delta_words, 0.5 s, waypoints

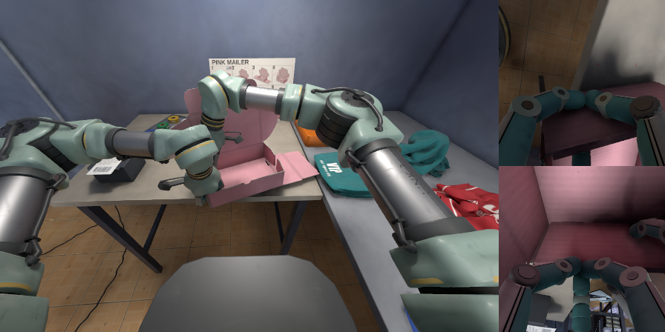R -147 356 396, -32 95 -4, -18 -10 -98, 2, tips 0 -9 146, 4 5 144, -11 6 147. L -133 411 330, -11 95 29, -76 -27 60, 7, tips 0 12 144, 8 -1 142, -12 -8 146. Base. Camera 1293, 0 67 74, 100 0 0

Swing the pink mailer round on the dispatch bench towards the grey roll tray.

R right 41 up 30 away 3 tipnear 2 ccw 1 tipleft 1 open 28t500489503i523506507m496503500 L right 1 away 2 tipaway 0 close 7t500491496i490501495m517510489 B500500500
